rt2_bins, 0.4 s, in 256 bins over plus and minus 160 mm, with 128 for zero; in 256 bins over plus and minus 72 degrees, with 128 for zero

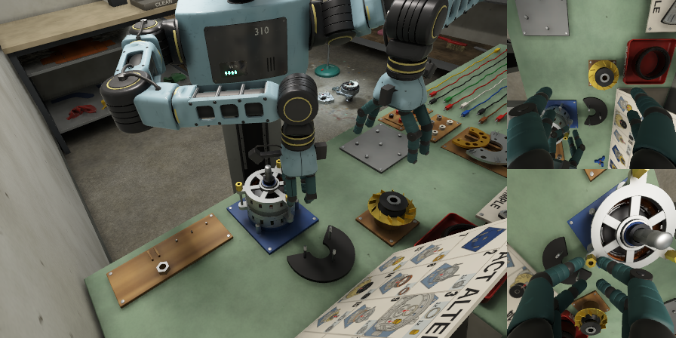R 443 54 122, 0 0 -100, -100 5 0, 16, tips 18 -17 130, 19 15 130, -19 14 130, -19 -15 130. L 423 241 220, 0 0 -100, 87 49 0, 108, tips 19 62 132, 19 -62 131, -19 -62 131, -19 63 131. Base. Camera 917 -51 611, -76 3 -65, 11 99 -9

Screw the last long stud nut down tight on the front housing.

0 121 125 128 128 128 182 213 128 127 129 128 132 130 128 126 129 128 129 129 128 128 128 128 128 128 6 128 128 128 128 128 128 128 128 128 128 128 128 128 128 128
